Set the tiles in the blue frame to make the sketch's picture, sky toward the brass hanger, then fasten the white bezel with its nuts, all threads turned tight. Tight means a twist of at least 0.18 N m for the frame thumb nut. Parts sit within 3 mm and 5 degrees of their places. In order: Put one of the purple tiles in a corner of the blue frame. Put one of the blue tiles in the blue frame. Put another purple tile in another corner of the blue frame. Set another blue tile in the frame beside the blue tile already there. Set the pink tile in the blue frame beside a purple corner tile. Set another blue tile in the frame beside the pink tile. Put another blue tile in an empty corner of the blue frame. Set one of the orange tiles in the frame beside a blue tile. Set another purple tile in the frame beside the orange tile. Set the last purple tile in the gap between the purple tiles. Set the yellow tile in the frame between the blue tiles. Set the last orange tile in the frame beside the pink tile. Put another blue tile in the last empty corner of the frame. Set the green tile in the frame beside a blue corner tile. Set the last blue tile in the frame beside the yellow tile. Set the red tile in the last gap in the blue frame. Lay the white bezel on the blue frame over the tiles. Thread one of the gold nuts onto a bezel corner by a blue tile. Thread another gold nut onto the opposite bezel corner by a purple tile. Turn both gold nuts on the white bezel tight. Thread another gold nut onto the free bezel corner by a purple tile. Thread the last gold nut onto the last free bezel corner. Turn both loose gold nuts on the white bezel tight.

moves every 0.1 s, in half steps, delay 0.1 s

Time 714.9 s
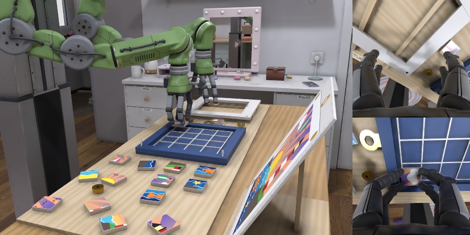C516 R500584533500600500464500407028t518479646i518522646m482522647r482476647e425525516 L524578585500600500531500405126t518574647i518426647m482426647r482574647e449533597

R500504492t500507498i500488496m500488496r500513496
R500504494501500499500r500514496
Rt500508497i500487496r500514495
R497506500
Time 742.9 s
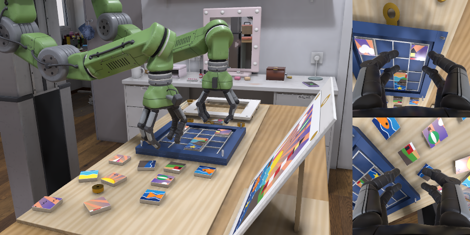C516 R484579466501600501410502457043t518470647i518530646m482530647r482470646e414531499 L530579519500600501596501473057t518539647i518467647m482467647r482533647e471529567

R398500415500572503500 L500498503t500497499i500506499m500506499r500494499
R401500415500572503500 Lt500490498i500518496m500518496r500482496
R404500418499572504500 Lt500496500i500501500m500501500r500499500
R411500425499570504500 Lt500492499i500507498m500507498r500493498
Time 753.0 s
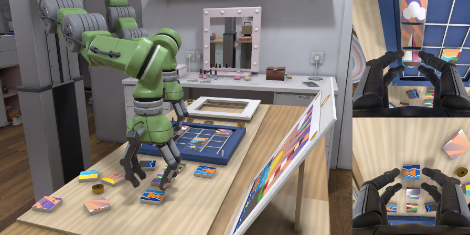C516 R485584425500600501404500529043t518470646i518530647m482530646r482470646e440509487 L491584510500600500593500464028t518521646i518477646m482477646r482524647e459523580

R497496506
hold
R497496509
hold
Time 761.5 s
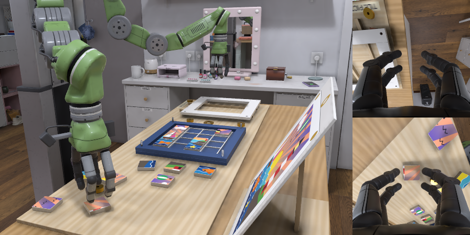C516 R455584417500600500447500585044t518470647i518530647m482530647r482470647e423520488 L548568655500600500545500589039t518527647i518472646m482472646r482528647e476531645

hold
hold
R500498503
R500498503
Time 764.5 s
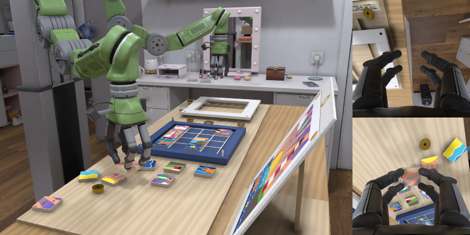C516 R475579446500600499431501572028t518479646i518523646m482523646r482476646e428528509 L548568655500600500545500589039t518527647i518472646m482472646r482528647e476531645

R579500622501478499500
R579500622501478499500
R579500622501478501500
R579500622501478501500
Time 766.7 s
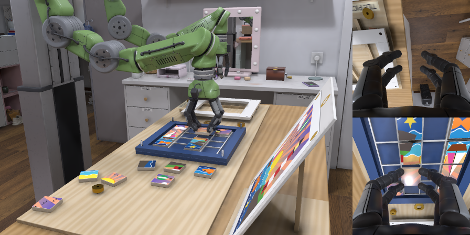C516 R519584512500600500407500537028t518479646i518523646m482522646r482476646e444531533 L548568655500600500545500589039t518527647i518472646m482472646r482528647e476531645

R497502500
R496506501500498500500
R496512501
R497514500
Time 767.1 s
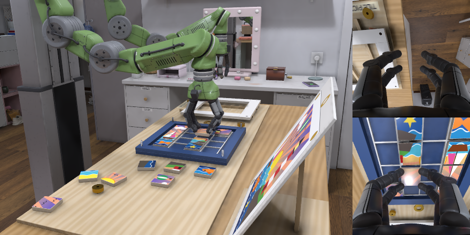C516 R519586513500600500407500536028t518479646i518523646m482522646r482476646e444531533 L548568655500600500545500589039t518527647i518472646m482472646r482528647e476531645

R497514500
R497512497t500511496m500482493r500519493
R496508499t500507498i500487496m500487496r500514496
R497504500t500500499i500497499m500497499r500504499
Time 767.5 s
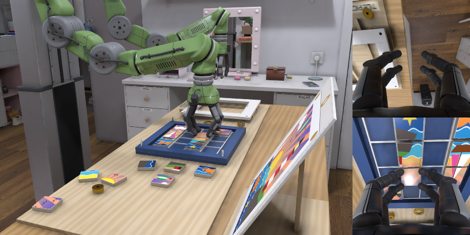C516 R519588513500600500407500536028t518479646i518523646m482523646r482476646e444532533 L548568655500600500545500589039t518527647i518472646m482472646r482528647e476531645

R497502500t500495500i500504500m500504500r500498500
R497498500t500493500i500505500m500505500r500497500
R497488500t500494501i500506500m500506500r500496500
R496474496499502501500i500504501r500495501
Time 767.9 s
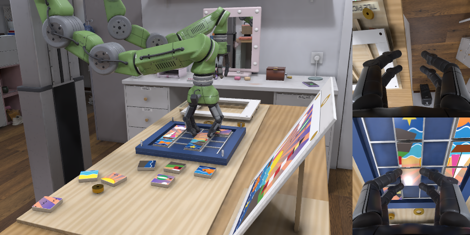C516 R518588513500600500407500536038t518473646i518527646m482526646r482474646e444532533 L548568655500600500545500589039t518527647i518472646m482472646r482528647e476531645

R484468485500512500500t500497500i500504500m500504500r500496500
R466468469500522500500t500498500
R438470443500532500500
R418472418500540500500
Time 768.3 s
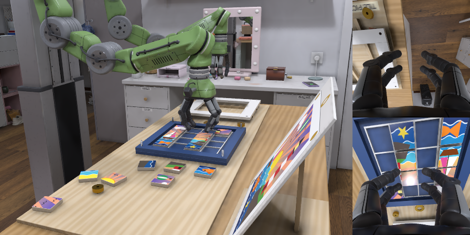C516 R512581506501600500413501549044t518470646i518530646m482530646r482470646e439532531 L548568655500600500545500589039t518527647i518472646m482472646r482528647e476531645

R404484404501542501500
R398494398501542501500
R395500395500544503500
R397500394499544501500
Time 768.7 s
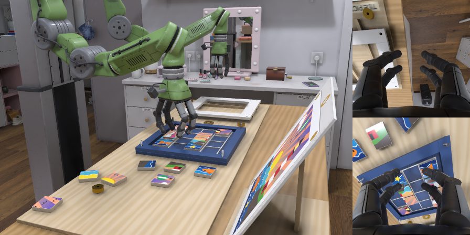C516 R492579485501600500432500574044t518470646i518530646m482530646r482470646e428534526 L548568655500600500545500589039t518527647i518472646m482472646r482528647e476531645

R395500395499544501500
R395498395500544503500
R395500395500544503500
R395500395499544501500
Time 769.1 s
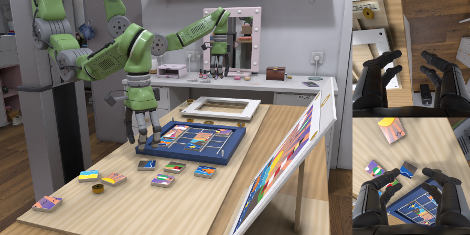C516 R470579463501600501459500591044t518470646i518530646m482530646r482470646e421535519 L548568655500600500545500589039t518527647i518472646m482472646r482528647e476531645

R395500398499544501500
R397498397499544501500
R395500395499544501500
R397500397499544501500
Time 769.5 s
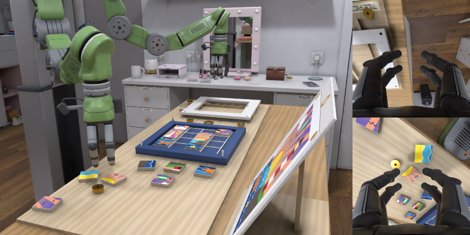C516 R449579441501600501490499599044t518470646i518530646m482530646r482470646e415533509 L548568655500600500545500589039t518527647i518472646m482472646r482528647e476531645

R400512402499544501500
R408524411499542501500
R430522432497536500500
R454514455497528500500
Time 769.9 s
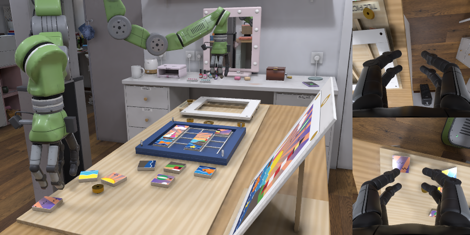C516 R431583423500600501520499598044t518470646i518530646m482530646r482470646e410530496 L548568655500600500545500589039t518527647i518472646m482472646r482528647e476531645

R477506480497516500500
R493500496
hold
R500498503499500501500
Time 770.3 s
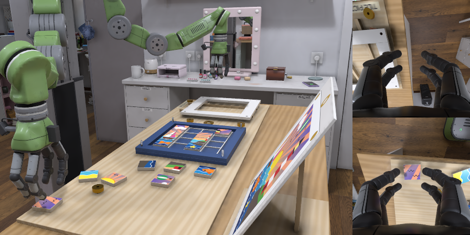C516 R428584420501600500527500596044t518470646i518530646m482530646r482470646e410529494 L548568655500600500545500589039t518527647i518472646m482472646r482528647e476531645

hold
R499502501
R497520503
R499538504
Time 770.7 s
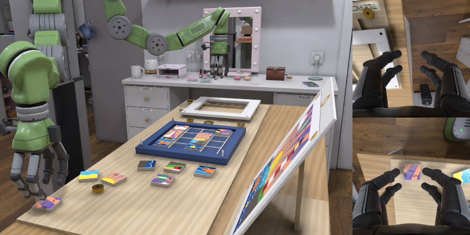C516 R428586420500600500527500596044t518470646i518530646m482530646r482470646e410530495 L548568655500600500545500589039t518527647i518472646m482472646r482528647e476531645

R499536504
R500524503t500502500i500498500m500498500r500502500
R499512501t500504500i500496500m500496500r500505500
hold
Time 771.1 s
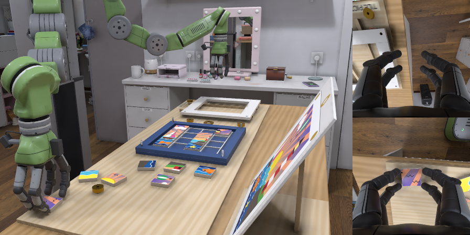C516 R428592420500600500527500596041t518472646i518529646m482529646r482471646e410532495 L548568655500600500545500589039t518527647i518472646m482472646r482528647e476531645

Rt500504500i500496500m500496500r500505500
Rt500504499i500493499m500493499r500506499
Rt500505499i500492498m500491498r500508498
R499500501i500492498
hold
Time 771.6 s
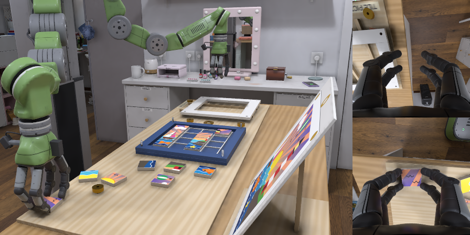C516 R428592420500600500527500596033t518476646i518525646m482525646r482476646e410532495 L548568655500600500545500589039t518527647i518472646m482472646r482528647e476531645

R499502501t500505499i500492498m500492498r500508498
R499496501t500505499i500491498m500491498r500509498
R499488501t500505499i500490498m500489498r500511498
R497472500t500506498i500489497m500488497r500513496
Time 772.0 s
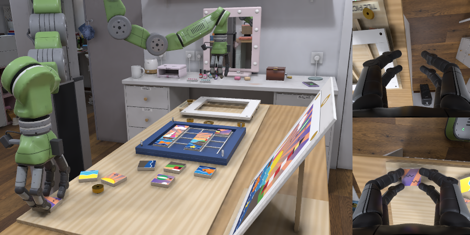C516 R428591421500600500527500596028t518479646i518523645m482523646r482476646e410532495 L548568655500600500545500589039t518527647i518472646m482472646r482528647e476531645

R500460503500498500500t500507498i500488497m500488496r500514496
R512458517500490500500t500508497i500487496m500486495r500516495
R527462535500480500500t500509497i500485495m500485495r500517494
R552466559500472500500t500510497i500484495m500484495r500519494
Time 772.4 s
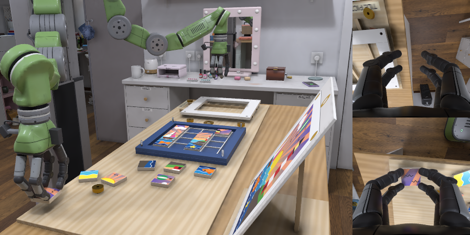C516 R430584422500600500522500598028t518479646i518523646m482523646r482476646e410531498 L548568655500600500545500589039t518527647i518472646m482472646r482528647e476531645

R575470581500464500500t500511496i500483494m500482493r500520493
R589482598501462501500t500512496i500481494m500481493r500521493
R593492605503460500500t500512495i500480492m500480492r500522491
R595498606503460500500t500513495i500479492m500478492r500524491
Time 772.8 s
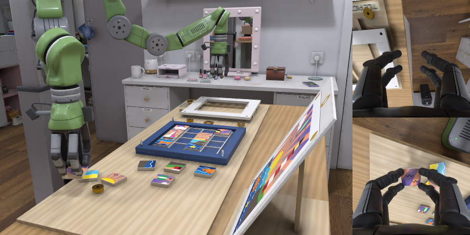C516 R446579439500600499497501600028t518479646i518523646m482523646r482476646e415534510 L548568655500600500545500589039t518527647i518472646m482472646r482528647e476531645

R596500605501460499500t500514494i500478491m500477490r500525490
R595500603501460499500
R595500606503460500500
R595500606503462500500
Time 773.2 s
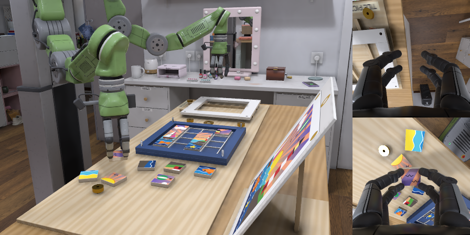C516 R466579461500600499468501595028t518479646i518523646m482523646r482476646e419536521 L548568655500600500545500589039t518527647i518472646m482472646r482528647e476531645

R595500603501462499500
R595500603501460499500
R593500605501460499500
R593498605501460499500
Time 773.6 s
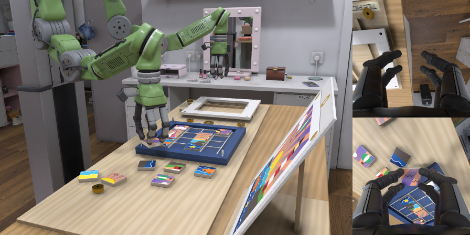C516 R486579483499600499442500582028t518479646i518523646m482523646r482476646e426536527 L548568655500600500545500589039t518527647i518472646m482472646r482528647e476531645

R595498603501460499500
R596498605501462499500
R593500605501462499500
R590512599501460499500
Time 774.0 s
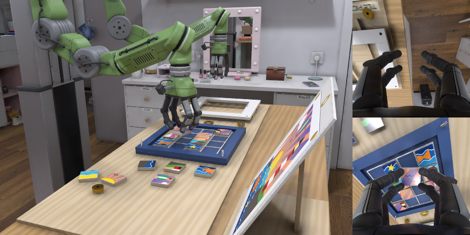C516 R506579505499600499422500562028t518479646i518523646m482523646r482476646e437533533 L548568655500600500545500589039t518527647i518472646m482472646r482528647e476531645

R583524592501460499500
R563524570503468497500
R539516546501476496500
R516506521501486496500
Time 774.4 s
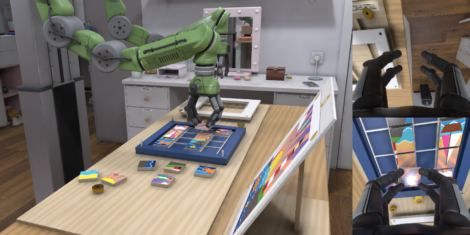C516 R522584522499600500409499541028t518479646i518523646m482523646r482476646e447530537 L548568655500600500545500589039t518527647i518472646m482472646r482528647e476531645

R503500506
hold
hold
R499502499
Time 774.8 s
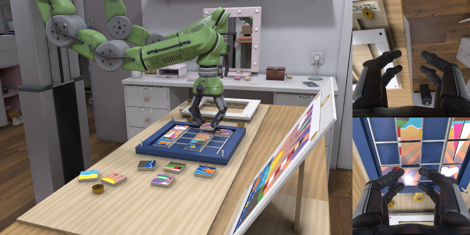C516 R523584524500600500407500537028t518479646i518523646m482523646r482476646e447530537 L548568655500600500545500589039t518527647i518472646m482472646r482528647e476531645

R499508499
R497512500
R497516500
R497514500
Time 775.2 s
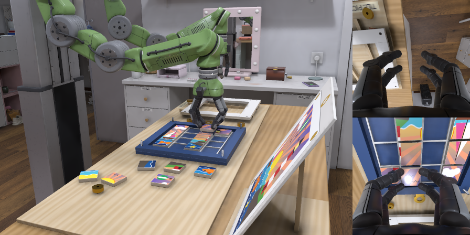C516 R523586524500600500407500537028t518479646i518523646m482523646r482476646e447531537 L548568655500600500545500589039t518527647i518472646m482472646r482528647e476531645

R497512500i500477491
R497508500t500510496i500483494m500483493r500519493
Rt500501499i500495498m500495498r500507498
Rt500495501i500504501m500504500r500498500
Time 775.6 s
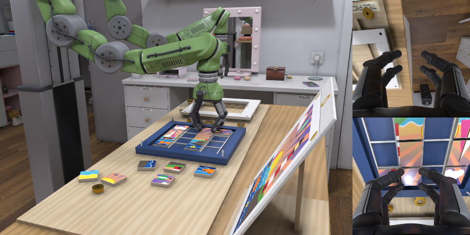C516 R523588524500600500407500537028t518479646i518523646m482523646r482476646e447532537 L548568655500600500545500589039t518527647i518472646m482472646r482528647e476531645

R499498499t500494501i500505501m500505501r500496500
R499488499t500494501i500506501m500506501
R496476496t500495501i500505501r500495501
R488468483t500495500i500504500m500503500
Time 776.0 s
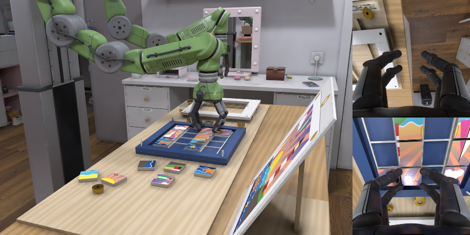C516 R523587524500600500407500537038t518473646i518527647m482527647r482473646e447531537 L548568655500600500545500589039t518527647i518472646m482472646r482528647e476531645

R481468465t500497500m500502500
R471468435t500499500i500501500r500499500
R459472407
R450482390
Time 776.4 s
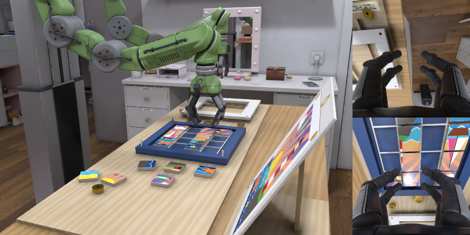C516 R519580514501600500407501537044t518470646i518530647m482530647r482470647e444530532 L548568655500600500545500589039t518527647i518472646m482472646r482528647e476531645

R448494385
R448498385499500501500
R448500385
R448498385
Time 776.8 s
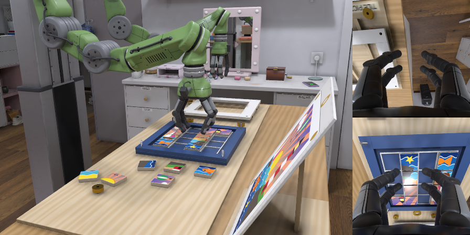C516 R509579490500600500407500537044t518470647i518530647m482530647r482470647e440529523 L548568655500600500545500589039t518527647i518472646m482472646r482528647e476531645

R448498385
R448500385
R448504385
R450512390
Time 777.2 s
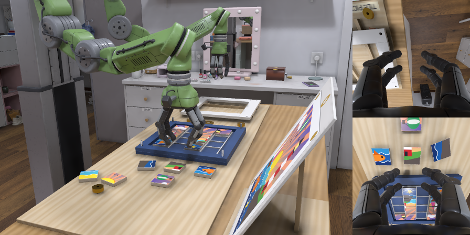C516 R498579465500600501407500537044t518470647i518530647m482530647r482470647e438526511 L548568655500600500545500589039t518527647i518472646m482472646r482528647e476531645

R455522400
R465520424
R477514452
R490506479
